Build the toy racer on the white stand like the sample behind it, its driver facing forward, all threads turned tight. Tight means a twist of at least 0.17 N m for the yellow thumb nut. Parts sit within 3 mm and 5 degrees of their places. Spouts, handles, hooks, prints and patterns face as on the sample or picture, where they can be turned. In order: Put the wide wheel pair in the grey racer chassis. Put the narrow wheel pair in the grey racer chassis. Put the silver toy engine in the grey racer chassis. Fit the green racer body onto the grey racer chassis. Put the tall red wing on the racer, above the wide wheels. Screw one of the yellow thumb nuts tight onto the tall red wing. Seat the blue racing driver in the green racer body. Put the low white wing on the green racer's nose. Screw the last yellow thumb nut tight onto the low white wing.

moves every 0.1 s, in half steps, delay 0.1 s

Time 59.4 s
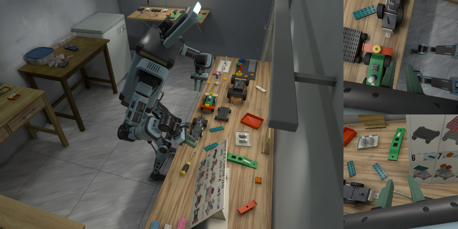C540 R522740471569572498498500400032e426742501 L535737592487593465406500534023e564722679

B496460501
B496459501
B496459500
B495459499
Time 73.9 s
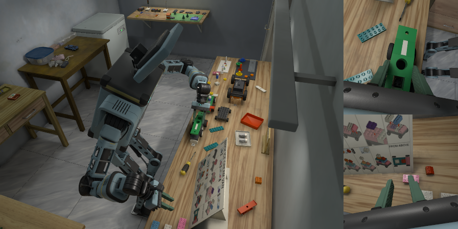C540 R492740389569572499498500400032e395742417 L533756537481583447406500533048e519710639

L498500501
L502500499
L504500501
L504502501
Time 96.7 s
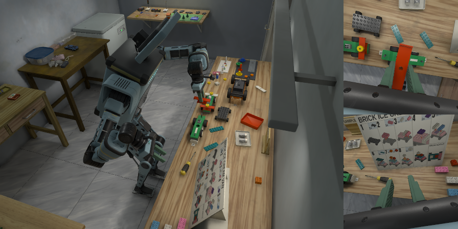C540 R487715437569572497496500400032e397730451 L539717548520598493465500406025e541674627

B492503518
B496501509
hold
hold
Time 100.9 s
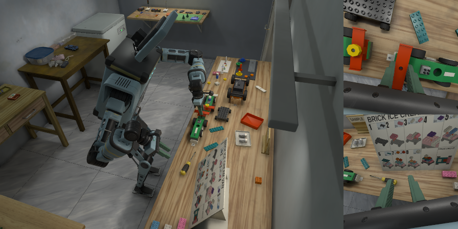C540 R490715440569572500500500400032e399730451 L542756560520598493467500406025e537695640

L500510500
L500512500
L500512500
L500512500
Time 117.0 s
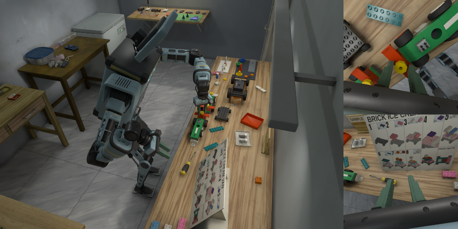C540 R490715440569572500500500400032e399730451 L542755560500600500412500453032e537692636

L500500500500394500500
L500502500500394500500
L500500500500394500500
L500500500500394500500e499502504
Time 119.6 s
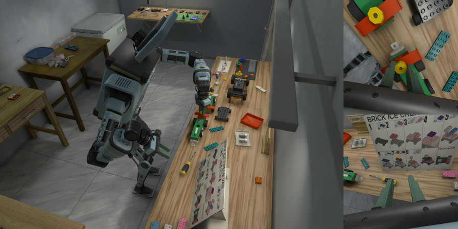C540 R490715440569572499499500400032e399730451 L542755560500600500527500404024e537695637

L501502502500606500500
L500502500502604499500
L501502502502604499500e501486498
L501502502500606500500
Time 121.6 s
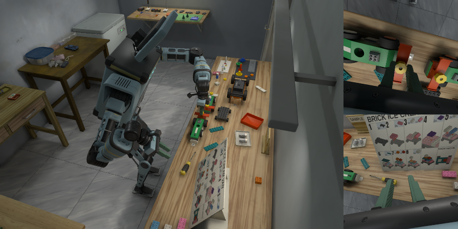C540 R490715440569572500500500400032e399730451 L542756560499600500549500587024e537689636

L502500499499606498500
L502500499500600500500
L502500499500578500500
L500500500500552500510
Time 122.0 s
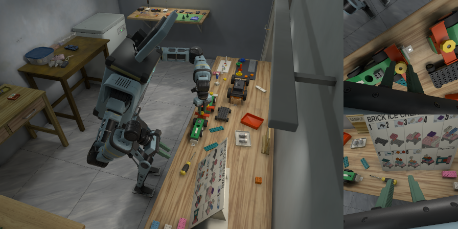C540 R490715440569572499500500400032e399730451 L542756560500600500594500534024e538688636

L500500500499526498508
hold
L500500500500500500500
L500500500500494500500
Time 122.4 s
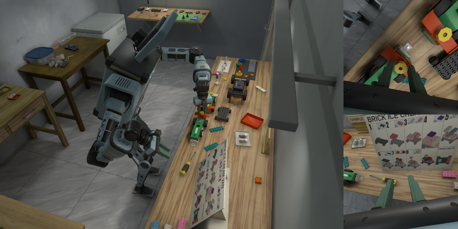C540 R490715440569572499500500400032e399730451 L542756560500600500597500523032e538688636

L500500500500462500500
L500500500500428500500
L500500500500406500500
L500500500498398501500e500500500
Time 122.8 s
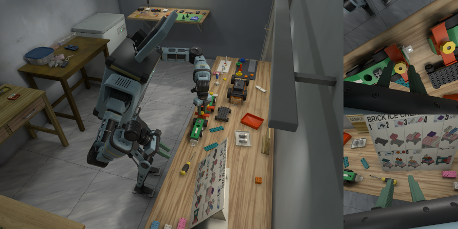C540 R490715440569572500500500400032e399730451 L542756560500600500577500564032e538688636

L500502500498396501500
L500500500500396500500
L500500500500396500500
L500500500498394501500
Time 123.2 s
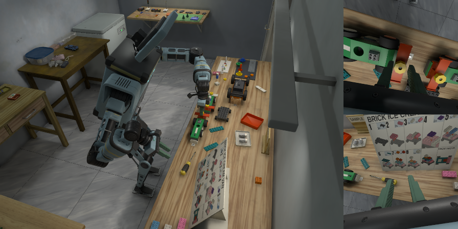C540 R490715440569572500500500400032e399730451 L542756560500600500500500600032e538689636

L500502500498394501500
L500500500500394500500e500500500
L500500500500394500500
L500500500500396500500
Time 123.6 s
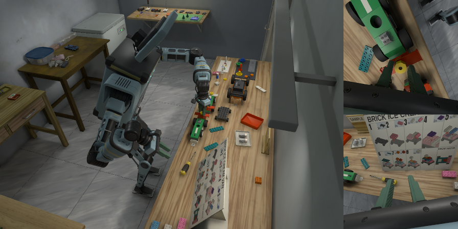C540 R490715440569572500500500400032e399730451 L542756560500600500436500577032e537690636

L500500500498396501500
L500500500498394501500
L500500500501394502500
L500500500501394502500e499500498
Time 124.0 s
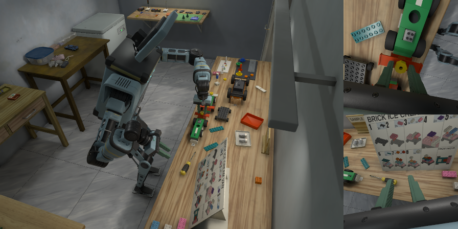C540 R490715440569572500500500400032e399730451 L542756560500600500401500510032e537692636

L500500500500394500500
L500500500499394498500
L500502500500394500500
L500500500500396500500
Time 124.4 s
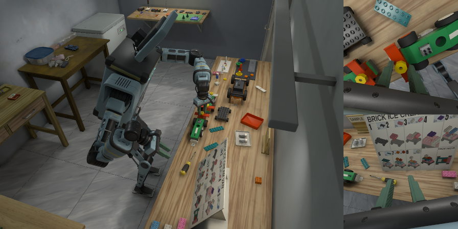C540 R490715440569572500500500400032e399730451 L542756560500600500423500436032e537692636

L500500500500396500500
L500500500500394500500
L500500500500394500500
L500500500500394500500e500500500
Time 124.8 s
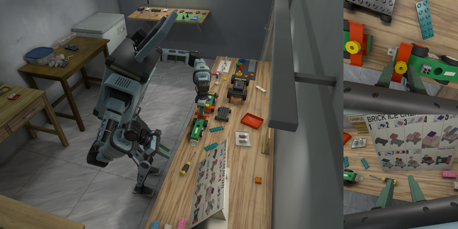C540 R490715440569572500500500400032e399730451 L542756560500600500490500401032e537695637

L500500500500394500500
L500500500500394500500
L501500502500394500500
L500500500500400500500
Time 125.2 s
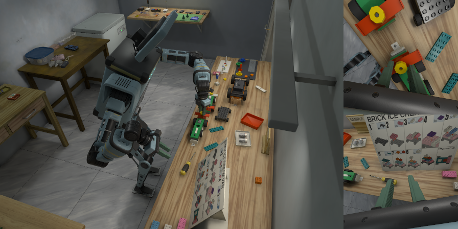C540 R490715440569572500500500400032e399730451 L542756560500600500563500423032e537696637

L500500500498422501500
L500500500500448500500
L500500500500474500500
hold
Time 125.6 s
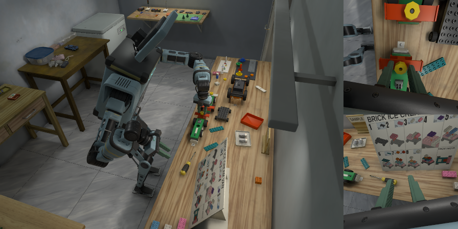C540 R490715440569572500500500400032e399730451 L542756560500600500590500456032e536697637

hold
L500500500500500500482
hold
hold
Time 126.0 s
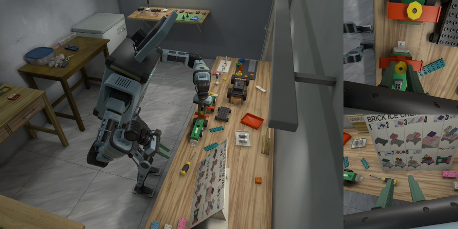C540 R490715440569572500500500400032e399730451 L542756560500600500590500456025e536697637

hold
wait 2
L500500500500542500500
L500500500500584500500
L500500500500602500500
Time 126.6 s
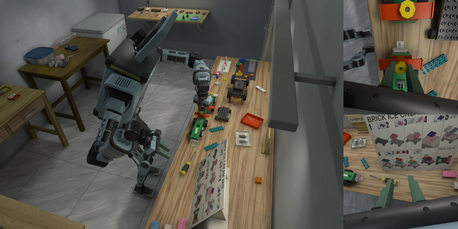C540 R490715440569572500500500400032e399730451 L542756560500600500572500431024e537697637

L500500500500602500500
L500500500500602500500e502484499
L500500500500602500500
L501500502502602499500
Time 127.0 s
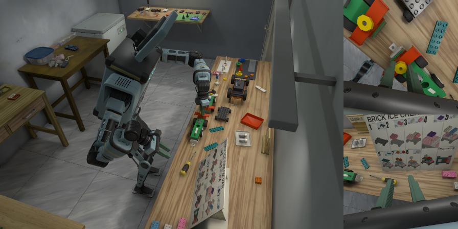C540 R490715440569572500500500400032e399730451 L542756560500600500495500400024e537694637

L501500502501602498500
L501500502500602500500
L501500502500604500500
L501500502500602500500
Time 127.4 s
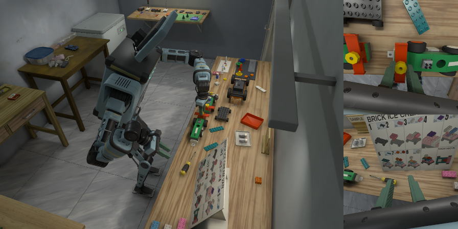C540 R490715440569572500500500400032e399730451 L542756560500600500434500425024e537693637

L501500502502602499500
L501500502502602499500
L501500502500602500500
L501500502500602500500e502488499
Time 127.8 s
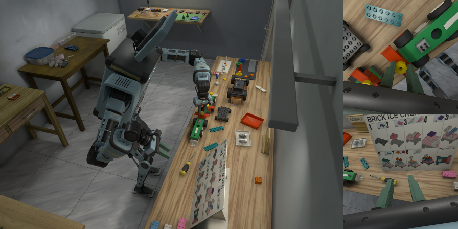C540 R490715440569572500500500400032e399730451 L542756560500600500400500491024e537692636

L501500502499602498500
L501500502499602498500
L501500502502602499500
L502500501502602499500
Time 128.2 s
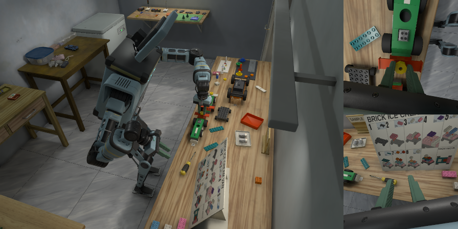C540 R490715440569572500499500400032e399730451 L542756560500600500421500562024e537690636

L502500501500602500500
L502500501499602498500
L502500501499600498500
L502500501499586498500
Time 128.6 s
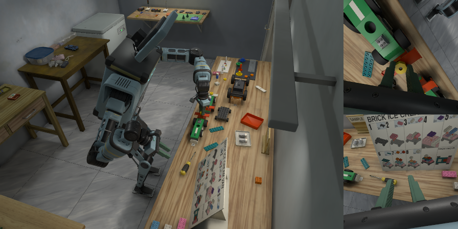C540 R490715440569572500500500400032e399730451 L542756560499600500485500599024e537690636

L502500501499572498500e501490496
L502500501499564498500
L502500499499562498500
L502500499499562498500
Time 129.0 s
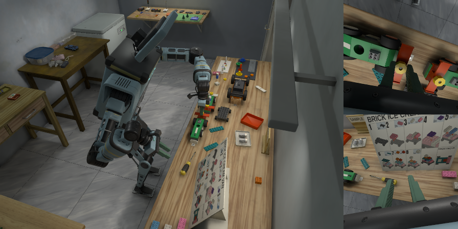C540 R490715440569572500500500400032e399730451 L542756560500600500535500594024e537688636

L502500499500562500500
L502500499500562500500
L502500499499562498500
L500500500499562498500
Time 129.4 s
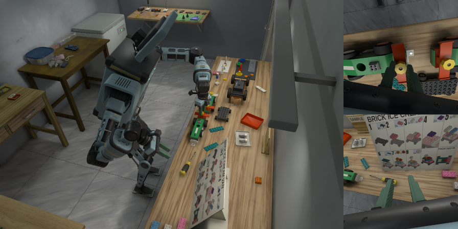C540 R490715440569572500500500400032e399730451 L542756560500600500573500568024e538688636

L500500500500562500500
L500500500500562500500
L500500500500558500510
L500500500500538500508
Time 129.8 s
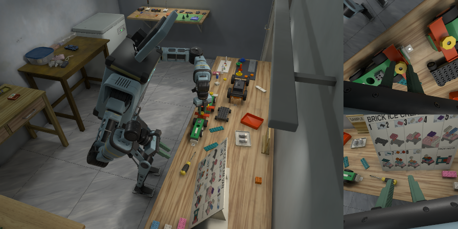C540 R490715440569572500500500400032e399730451 L542756560500600500596500529026e538688636

hold
hold
L500500500500494500500
L500500500500462500500
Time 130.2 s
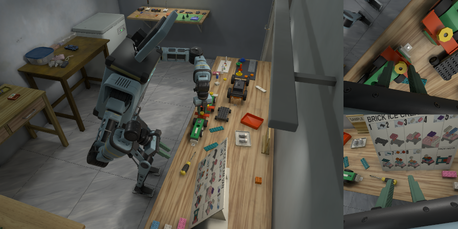C540 R490715440569572500500500400032e399730451 L542756560500600500597500525032e538688636

L500500500500428500500e500496500
L500500500500406500500
L500500500500398500500
L500502500500396500500
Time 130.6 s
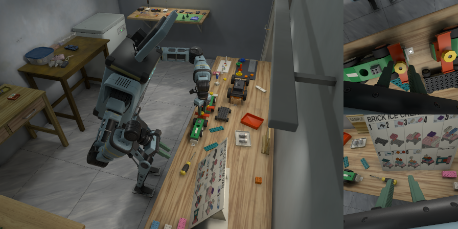C540 R490715440569572500500500400032e399730451 L542756560500600500563500577032e537688636

L500500500500396500500
L500500500500394500500
L500500500498394501500
L500500500498394501500e501500502
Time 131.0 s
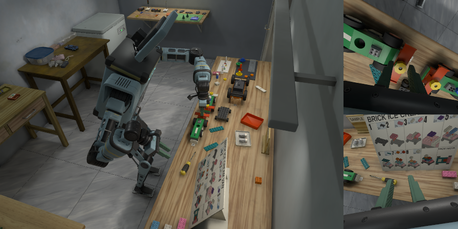C540 R490715440569572500500500400032e399730451 L542756560500600500490500600032e537690636

L500500500500394500500
L500500500500396500500
L500500500500396500500
L500500500500394500500
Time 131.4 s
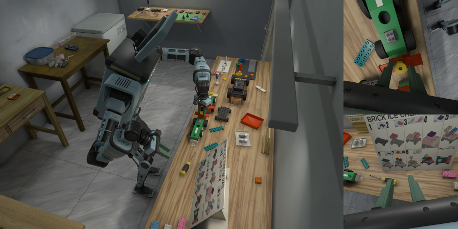C540 R490715440569572500500500400032e399730451 L542756560500600500423500564032e537690636

L500500500500394500500
L500500500500394500500
L500500500498394501500e500500500
L500500500498394501500
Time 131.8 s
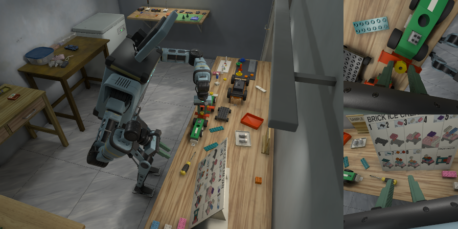C540 R490715440569572500500500400032e399730451 L542756560500600500400500490032e537691636

L501500502500396500500
L501500502500396500500
L502500499500394500500
L500500500500394500500
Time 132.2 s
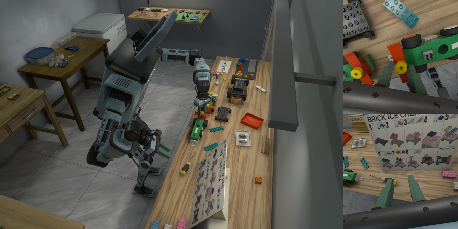C540 R490715440569572500500500400032e399730451 L542756560500600500436500423032e537693637

L498500501500394500500
L500500500500394500500
L500500500500394500500
L500500500500396500500e500502500
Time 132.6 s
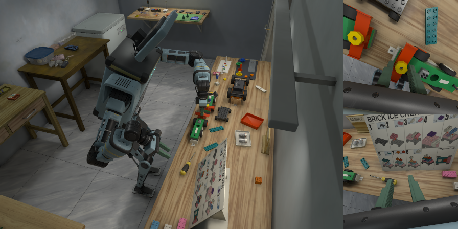C540 R490715440569572500500500400032e399730451 L542756560500600500510500401032e537695637

L500500500500396500500
L500500500500396500500
L498502501499398502500
L500500500498422501500
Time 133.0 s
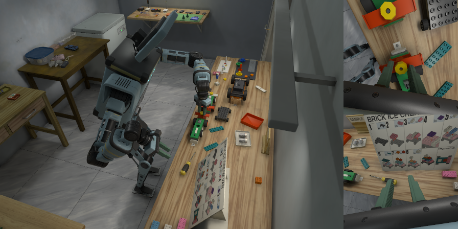C540 R490715440569572500500500400032e399730451 L542756560500600499581500442032e537697637

L500500500500450500500
L499500498500474500500
hold
hold
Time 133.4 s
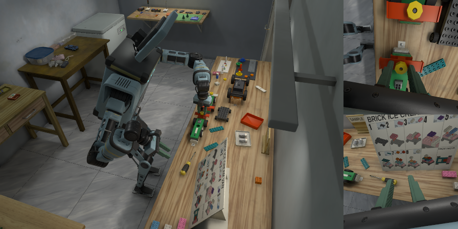C540 R490715440569572500500500400032e399730451 L542756560500600499590500456032e536698637

L500500500500500500482
hold
hold
hold
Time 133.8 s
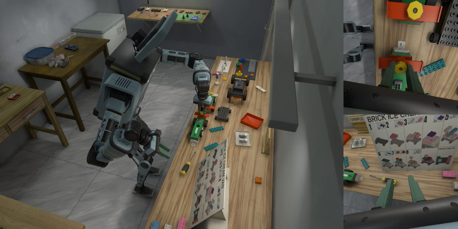C540 R490715440569572500500500400032e399730451 L542756560500600499590500456024e536698637

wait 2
L500500500500530500500
L500500500502560499500
L500500500502570499500
L500500500500570500500
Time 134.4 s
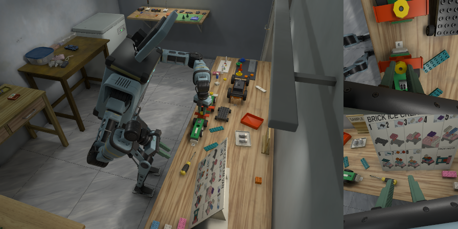C540 R490715440569572500500500400032e399730451 L542756560500600500565500424024e537697637

L500500500500572500500e502486501
L501500502500572500500
L500500500500570500500
L500500500500570500500
